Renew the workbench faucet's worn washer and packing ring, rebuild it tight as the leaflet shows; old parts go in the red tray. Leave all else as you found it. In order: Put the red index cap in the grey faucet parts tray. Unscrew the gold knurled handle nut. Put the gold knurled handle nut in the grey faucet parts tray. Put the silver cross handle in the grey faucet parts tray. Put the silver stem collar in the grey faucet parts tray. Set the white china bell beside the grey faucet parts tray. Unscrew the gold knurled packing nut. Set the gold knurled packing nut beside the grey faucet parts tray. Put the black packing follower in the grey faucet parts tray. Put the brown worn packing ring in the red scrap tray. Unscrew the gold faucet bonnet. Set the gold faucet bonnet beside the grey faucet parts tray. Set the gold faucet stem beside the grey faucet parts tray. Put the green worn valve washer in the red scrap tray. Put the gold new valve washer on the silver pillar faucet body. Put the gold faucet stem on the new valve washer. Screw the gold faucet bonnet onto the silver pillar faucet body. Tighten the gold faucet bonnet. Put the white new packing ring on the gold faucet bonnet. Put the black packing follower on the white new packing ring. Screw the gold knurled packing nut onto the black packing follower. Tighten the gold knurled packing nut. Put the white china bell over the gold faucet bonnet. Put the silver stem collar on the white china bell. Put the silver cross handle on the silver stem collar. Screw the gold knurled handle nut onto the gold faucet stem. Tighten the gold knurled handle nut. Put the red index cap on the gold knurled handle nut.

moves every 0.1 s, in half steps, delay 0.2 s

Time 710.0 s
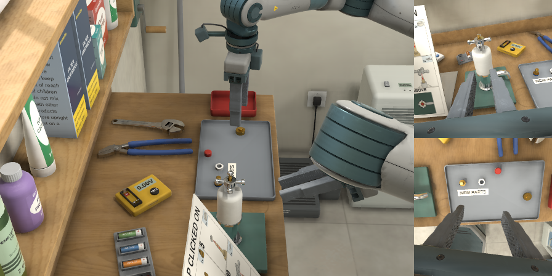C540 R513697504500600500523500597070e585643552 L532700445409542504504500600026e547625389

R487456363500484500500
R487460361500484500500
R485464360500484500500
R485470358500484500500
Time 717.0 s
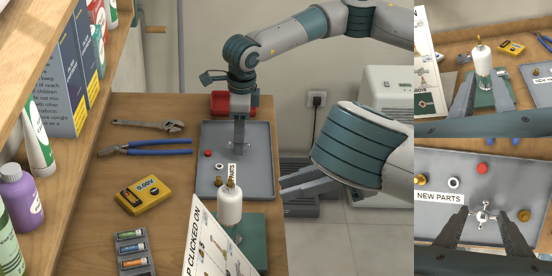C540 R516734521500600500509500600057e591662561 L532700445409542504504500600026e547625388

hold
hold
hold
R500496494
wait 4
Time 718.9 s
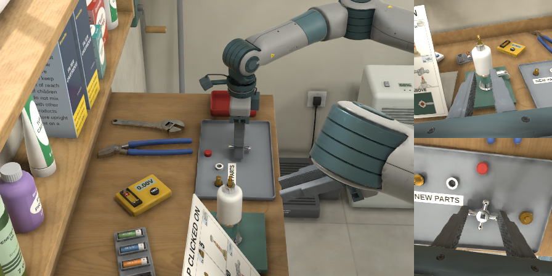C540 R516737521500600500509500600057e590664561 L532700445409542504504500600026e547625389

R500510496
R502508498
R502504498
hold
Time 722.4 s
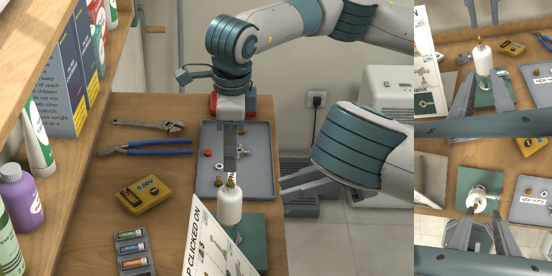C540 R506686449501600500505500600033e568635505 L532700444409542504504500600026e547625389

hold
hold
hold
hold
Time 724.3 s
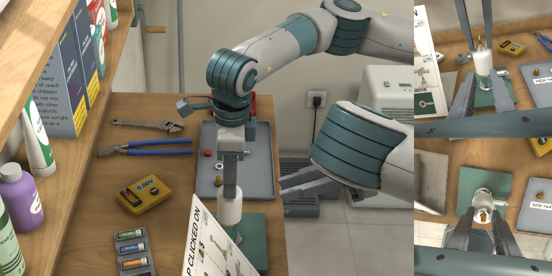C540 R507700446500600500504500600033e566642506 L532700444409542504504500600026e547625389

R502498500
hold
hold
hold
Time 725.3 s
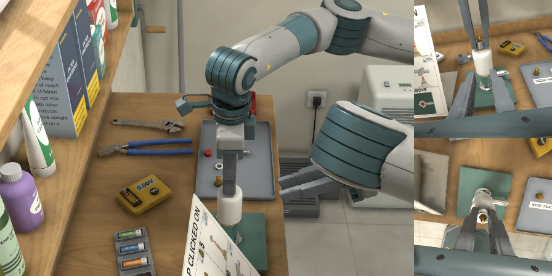C540 R506698446500600500504500600020e566641506 L532700444409542504504500600026e547625389

R526446546
R540480573
R551512594
R556540605
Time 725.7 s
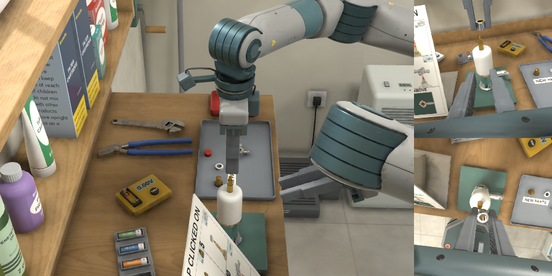C540 R508686449500600500504500600020e568634507 L532700444409542504504500600026e547625389

R558560605
R556576601
R555586595e538550607
R551598586
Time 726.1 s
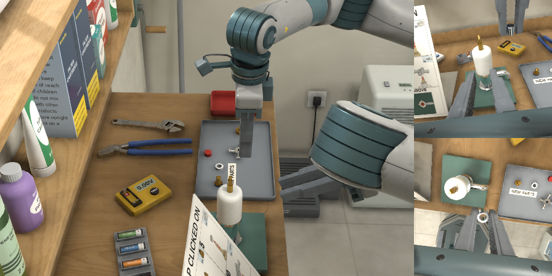C540 R516690464499600500504500600020e572637526 L532700445409542504504500600026e547625389

R546604580
R541612569
R535618561
R528620546
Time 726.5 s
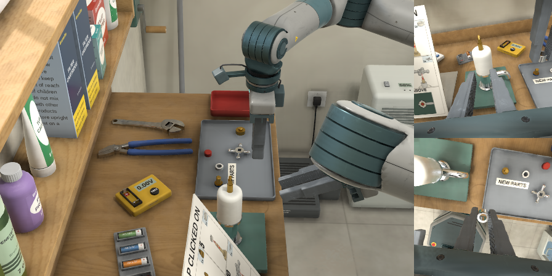C540 R524705479500600500504500600020e579646543 L532700445409542504504500600026e547625389

R523616536
R514598521
R509576511
R506546504
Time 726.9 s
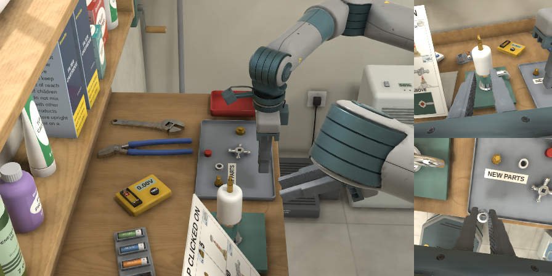C540 R528724487500600500504500600020e583657552 L532700445409542504504500600026e547625389

hold
hold
hold
hold
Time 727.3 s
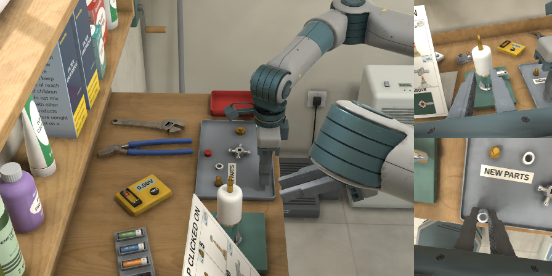C540 R529734489500600500504500600020e584663554 L532700445409542504504500600026e547625389

hold
hold
R500498496
hold
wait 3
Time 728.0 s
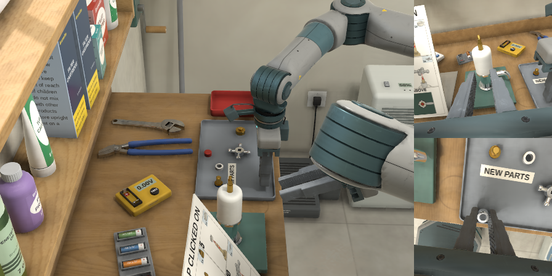C540 R529735489500600500504500600020e584663553 L532700445409542504504500600026e547625389

hold
R502500498
R502502498
R502506498
R502510498
R500512498
R500512498
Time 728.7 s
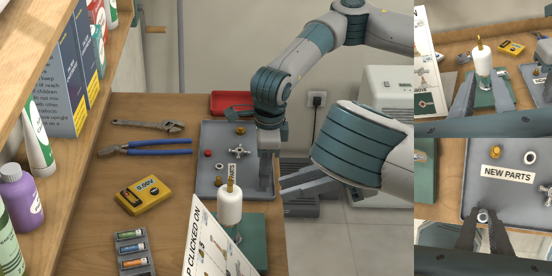C540 R529735489500600500504500600020e584663553 L532700445409542504504500600026e547625389

R500512498
R502512498
R502512498
R502510498
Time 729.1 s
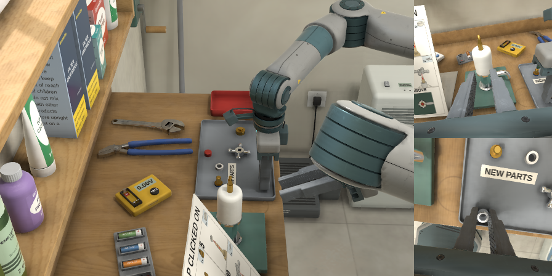C540 R529738489500600500504500600020e584664553 L532700445409542504504500600026e547625389

hold
hold
hold
hold
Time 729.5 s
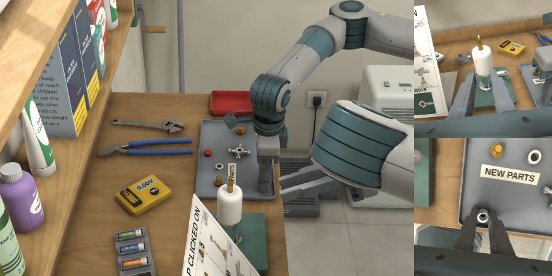C540 R529740489500600500504500600020e584666553 L532700445409542504504500600026e547625389

R502498498500500500513
hold
hold
hold
R502486500e498490498
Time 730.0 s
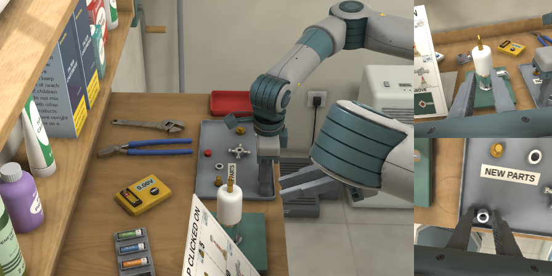C540 R529740489500600500504500600033e584666553 L532700445409542504504500600026e547625389

R502464500e498474500
R500432498
R500402496
R497380490
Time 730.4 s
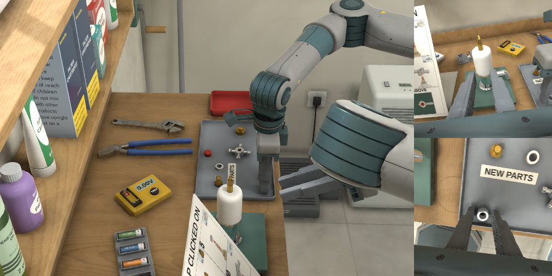C540 R529737489500600500504500600033e584664553 L532700445409542504504500600026e547624389

R495368484
R490366475
R485366465
R480372450500500500531
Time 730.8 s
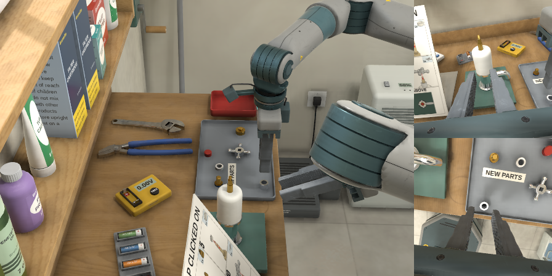C540 R528719488500600500505500600033e584655552 L532700445409542504504500600026e547625389

R473378438
R464390423
R455406408
R450426396
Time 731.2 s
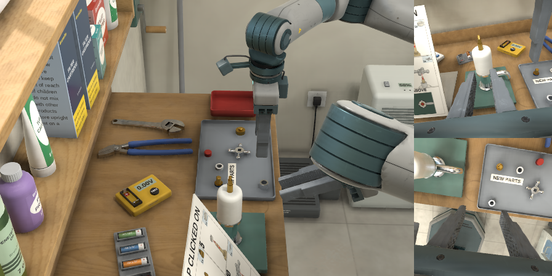C540 R524699480500600500505500600064e580644545 L532700445409542504504500600026e547625389

R445446387
R443466383
R443484385
R450498398
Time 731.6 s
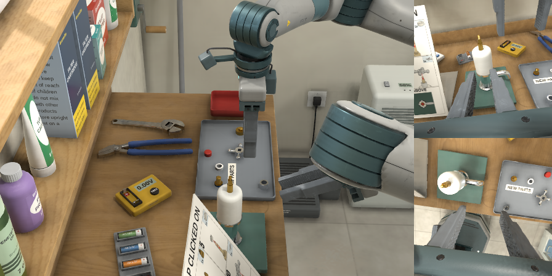C540 R516687464501600500505500600064e573636528 L532700445409542504504500600026e547625389

R461506417
R472508444
hold
R495502488
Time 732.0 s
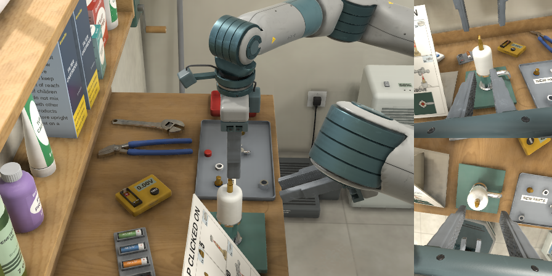C540 R508687448501600500505500600064e568635508 L532700444409542504504500600026e547625389

hold
hold
hold
R502518500
R504540502e495520508
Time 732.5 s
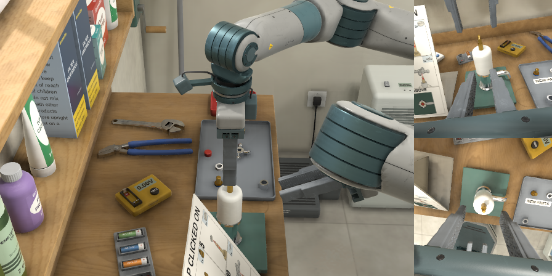C540 R506687445500600500505500600064e567636503 L532700444409542504504500600026e547625389

R504572502
R502590502
R502592502
R502578500
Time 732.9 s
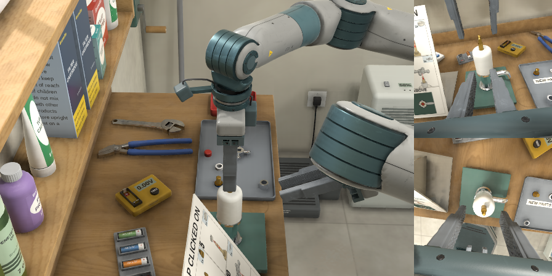C540 R506693446500600500504500600064e567638505 L532700444409542504504500600026e547624389

R504554500
R504530500
hold
hold
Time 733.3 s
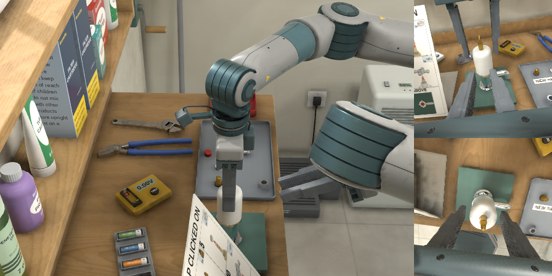C540 R506706446500600500505500600064e566645507 L532700444409542504504500600026e547625389

hold
R502498500500500500493
hold
R502498498500500500493
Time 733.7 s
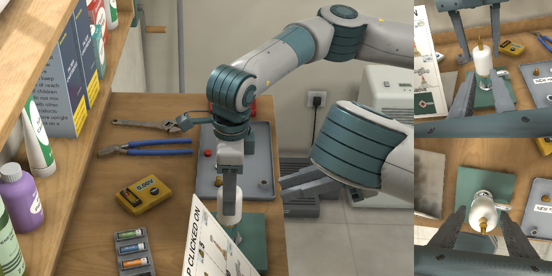C540 R506708446500600500504500600064e565646507 L532700444409542504504500600026e547625389

hold
R502498500500500500493
hold
hold
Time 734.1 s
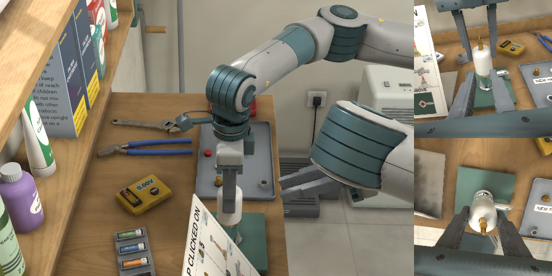C540 R506708446500600500504500600051e565646507 L532700444409542504504500600026e547625389

R504498500500500500504
hold
hold
hold
R502498500
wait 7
R504474500
R504446500
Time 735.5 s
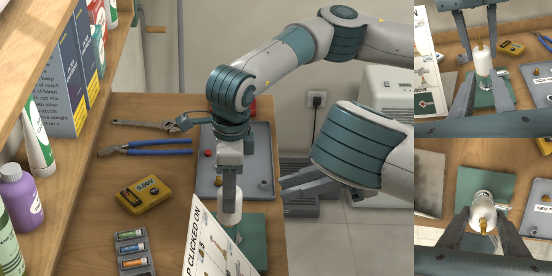C540 R506708446500600500504500600051e565646507 L532700444409542504504500600026e547625389

R504412500
R504388500
R504376500
R504372502
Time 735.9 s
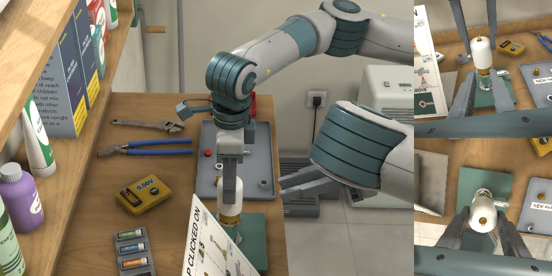C540 R506699446500600500505500600051e566643506 L532700444409542504504500600026e547625389

R503384508
R502400520
R500432548500502502500
R498462578
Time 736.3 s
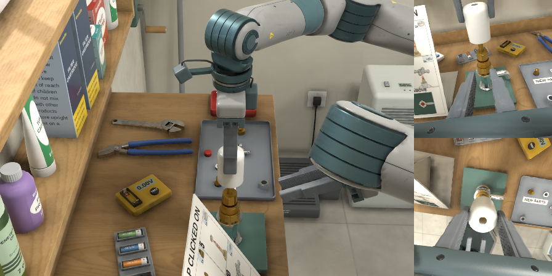C540 R506680447500600500504500600051e568632503 L532700444409542504504500600026e547625389

R496496606500506500500
R494520624
R493540632500506498500
R493552634502506500500
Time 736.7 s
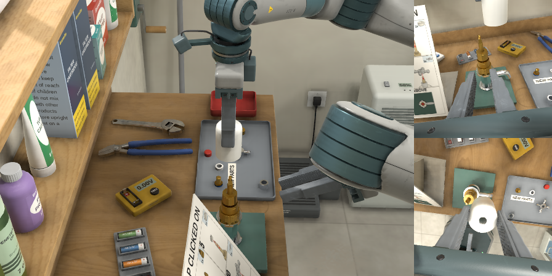C540 R506675459500600500506500600051e570628509 L532700444409542504504500600026e547625389

R493560632502508500500
R496564630500508500500
R496566628500508500500
R496570628500506500500
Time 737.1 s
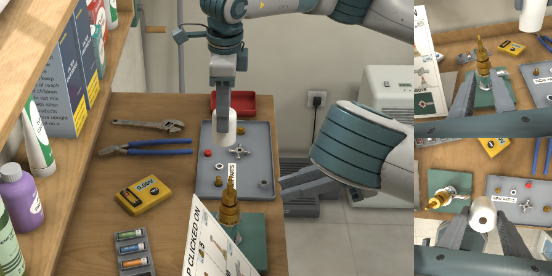C540 R504683480500600500510500600051e573634524 L532700445409542504504500600026e547625389

R494574624502506500500e525542568
R494576624502506500500
R494576622502508500500
R494578620500508500500
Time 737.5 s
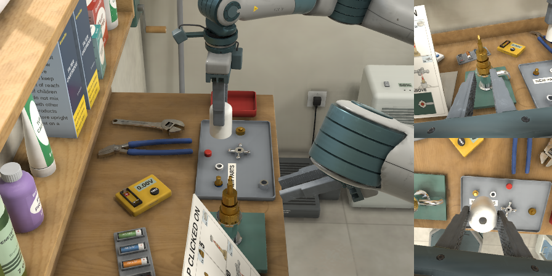C540 R503695500500600500513500599051e577641538 L532700445409542504504500600026e547624389

R494580620500508500500
R495582618
R495582612502506502500
R496580604
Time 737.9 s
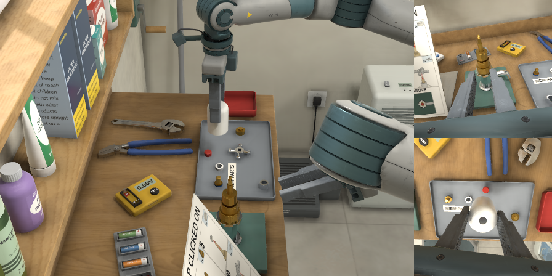C540 R501708520501600500518500598051e581648547 L532700445409542504504500600026e547624389

R497568584502504502500
R497554562
R499532534
R501516516
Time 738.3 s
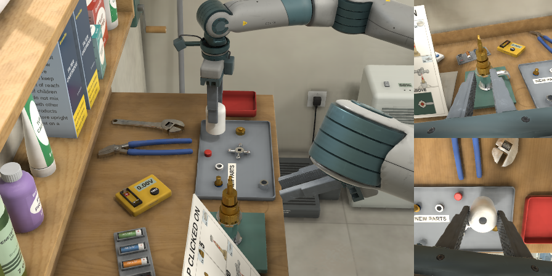C540 R500720536500600500520500598051e584655553 L532700445409542504504500600026e547624389

R502504504500500500500
hold
hold
hold
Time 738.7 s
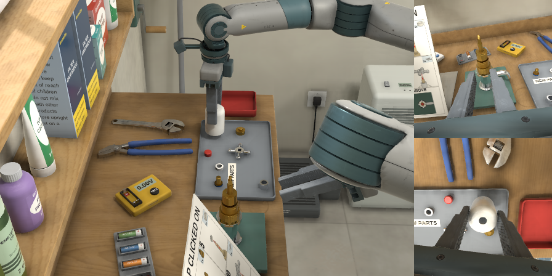C540 R500724539500600500520500598051e585658554 L532700445409542504504500600026e547624389

hold
hold
R502494496
R502494494
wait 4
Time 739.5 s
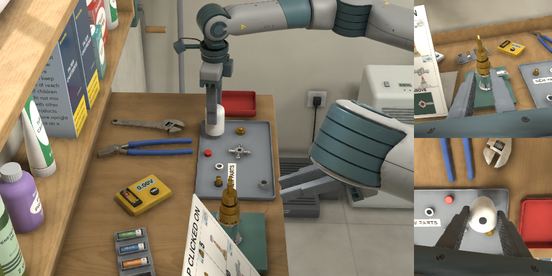C540 R500724539500600500520500598051e584658554 L532700445409542504504500600026e547624389

hold
R502498498
R502502498
R502506498
R502510498
R502512496
R502512496
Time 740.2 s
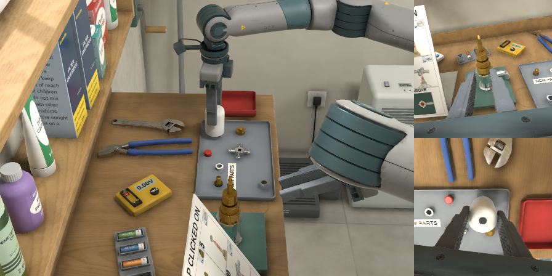C540 R500725539500600500520500598051e584658554 L532700445409542504504500600026e547624389

R502512496
R502512498
R502512498
R502508498
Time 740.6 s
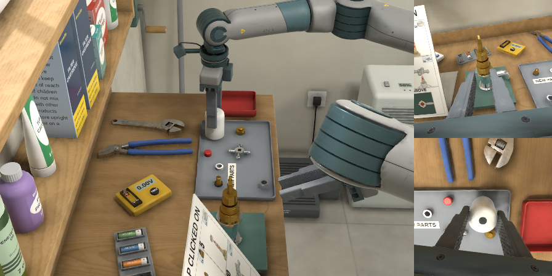C540 R500727539500600500520500598051e584659554 L532700445409542504504500600026e547624389

R502504498
hold
hold
hold
